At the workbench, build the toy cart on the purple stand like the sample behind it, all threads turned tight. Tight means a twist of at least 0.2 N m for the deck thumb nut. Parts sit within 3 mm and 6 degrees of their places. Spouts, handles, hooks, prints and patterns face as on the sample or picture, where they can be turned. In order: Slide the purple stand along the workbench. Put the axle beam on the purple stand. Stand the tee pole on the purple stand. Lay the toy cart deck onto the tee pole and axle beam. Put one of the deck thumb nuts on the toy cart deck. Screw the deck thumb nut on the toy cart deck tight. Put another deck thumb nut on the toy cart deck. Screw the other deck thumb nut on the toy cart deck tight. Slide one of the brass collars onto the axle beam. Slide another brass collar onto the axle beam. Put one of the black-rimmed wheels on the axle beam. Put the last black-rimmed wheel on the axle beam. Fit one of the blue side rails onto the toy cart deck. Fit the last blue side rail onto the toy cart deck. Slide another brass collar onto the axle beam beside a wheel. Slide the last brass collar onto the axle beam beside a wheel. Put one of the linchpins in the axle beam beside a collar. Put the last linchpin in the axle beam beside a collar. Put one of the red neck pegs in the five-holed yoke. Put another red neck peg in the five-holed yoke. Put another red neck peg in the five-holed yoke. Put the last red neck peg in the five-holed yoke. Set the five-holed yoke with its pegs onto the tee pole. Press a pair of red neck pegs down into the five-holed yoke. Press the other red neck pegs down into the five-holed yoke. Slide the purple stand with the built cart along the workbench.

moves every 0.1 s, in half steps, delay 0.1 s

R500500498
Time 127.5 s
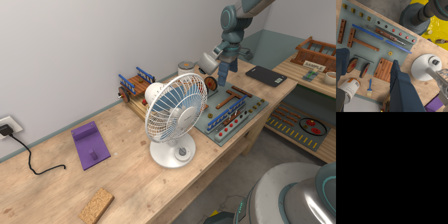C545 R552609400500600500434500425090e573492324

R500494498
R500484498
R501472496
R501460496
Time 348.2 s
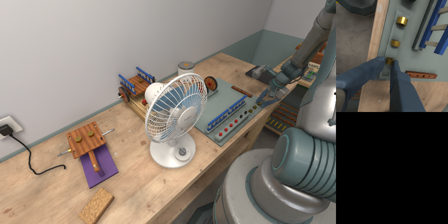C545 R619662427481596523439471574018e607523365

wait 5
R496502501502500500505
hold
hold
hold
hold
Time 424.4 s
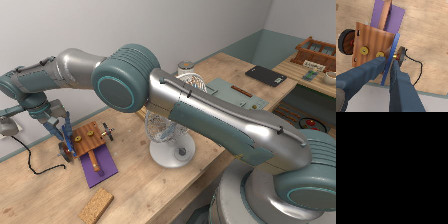C545 R390631351500600501418500442016e479547321

R567394513500482500500
R586396520500478500500
R597400524500474500500
R603410526500470498500
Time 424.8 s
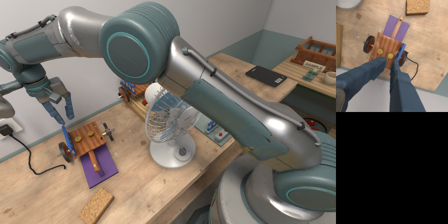C545 R402608354499600501426500433016e490528321

R613422528498466498500
R618436531498462498500
R625446535498460498500
R629456536500460498500
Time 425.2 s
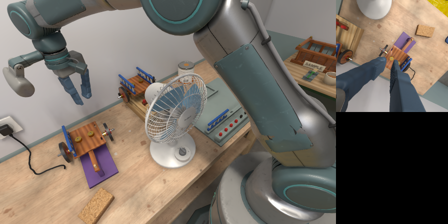C545 R423591360499600500444500417016e508509320

R631464538500458498500
R633472539500456498500
R633478539498456498500
R633480539498456498500
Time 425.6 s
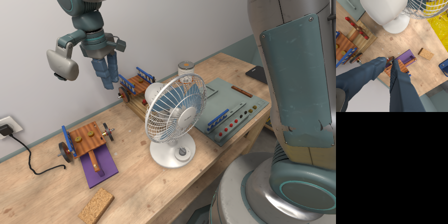C545 R449583367499600501470500404016e527497317

R635484539500456498500
R635490539500454498500
R635496539500454498500
R635502539500456498500
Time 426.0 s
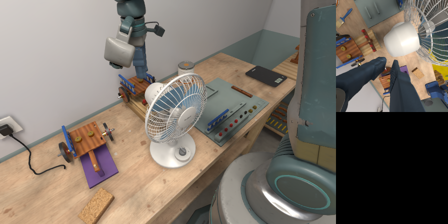C545 R476580375499600500502500400016e544491313

R638508536500458498500
R636518533500460498500
R633532530501462496500
R629546528501464496500
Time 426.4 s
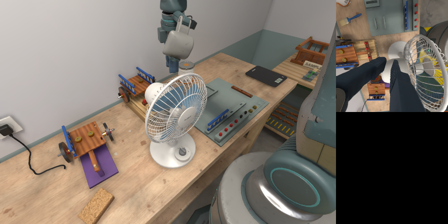C545 R503581383498600500532500405016e555488309

R624560522500468498500
R617576517500472498500
R605592508502478498500
R594606503503484497500
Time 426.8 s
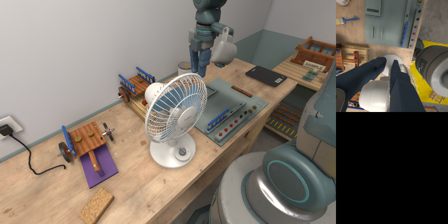C545 R528592388499600499553500415016e560487309

R586612499501488496500
R580618500500490498500
R572620498500490498500
R558616499500492498500
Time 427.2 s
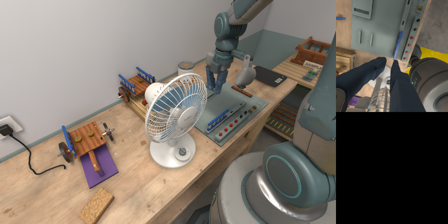C545 R546614389499600500561500421016e562489318

R537606498
R519590498502498498500
R507570497
R502552498
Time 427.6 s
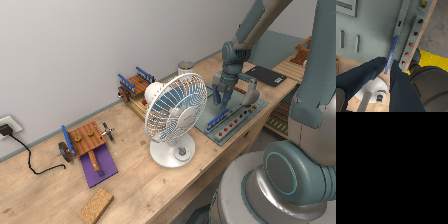C545 R554633389499600499564500423016e562495334

R500538498
R500524498
R500512498500500500500
hold
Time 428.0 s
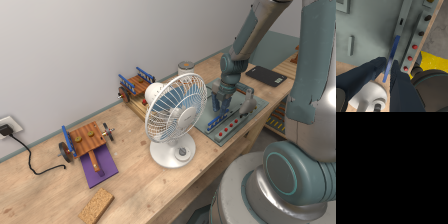C545 R555643389500600500564500423016e561498341

hold
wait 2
R499502496
hold
hold
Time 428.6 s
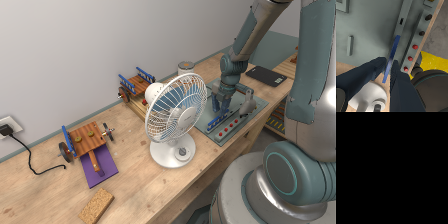C545 R555644389500600500564500423016e561499341

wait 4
R501512496
R501524494
R501536494
R501544496
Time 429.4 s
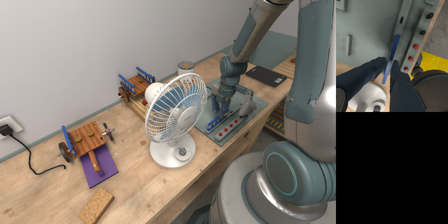C545 R554646388500600500564500423016e561500343

R500548498
R500548498
R498538500
R498528500
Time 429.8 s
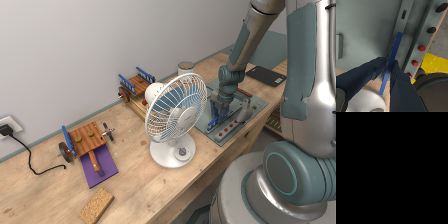C545 R555656388500600500564500423016e560505351

R498514502
hold
R500500498
hold
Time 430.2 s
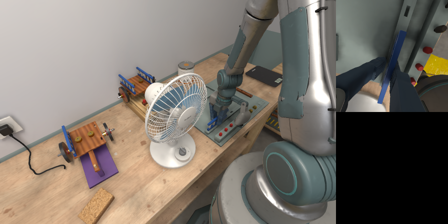C545 R554659388500600500564500423016e559507354

hold
R500502498500500500484
hold
hold
hold
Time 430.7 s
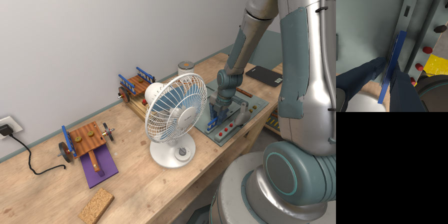C545 R554659388500600500564500423015e559507354

hold
hold
hold
hold
R500484498
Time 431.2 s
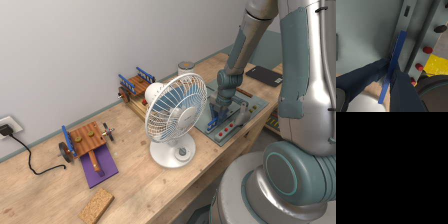C545 R554659388500600500564500423007e559507354

R500466498
R500440498
R496424501
R471410518500494500500
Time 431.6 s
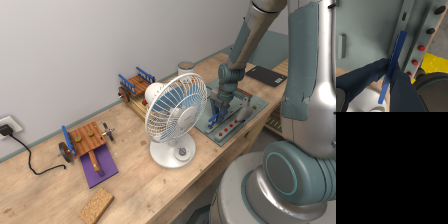C545 R554651389500600500564500423007e560503348

R444408538500486500500
R420414555500480500500
R409424565500478500500
R402432568500476502500
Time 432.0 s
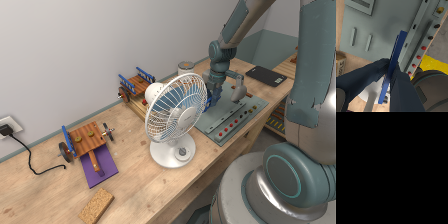C545 R544634395500600500570500429007e557497337

R400438567500476502500
R395442562502474502500
R389444553502474502500
R383448535502472502500
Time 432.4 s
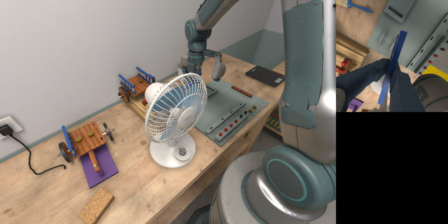C545 R521619410501600500583499444007e550499339

R377452519500470502500
R373460500500466502500
R370464487502466502500
R372472469502466502500
